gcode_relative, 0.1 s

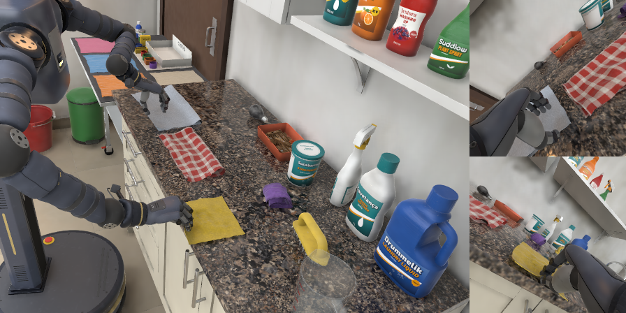R 473 -397 748, 59 13 -80, 78 18 60, 0, tips 15 39 125, 22 49 125, 8 50 126, -13 47 122, -27 49 110. L 404 136 807, 14 3 -99, -97 -21 -14, 44, tips 16 -17 124, 21 -76 126, 4 -76 125, -12 -77 121, -27 -79 109. Base. Camera 373 -1168 1509, 22 80 -56, 98 -19 12

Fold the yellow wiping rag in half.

T1 G91 G1 X2.7 Y0.6 Z3.1 A-0.8 B2.7 C0.0 S0.0
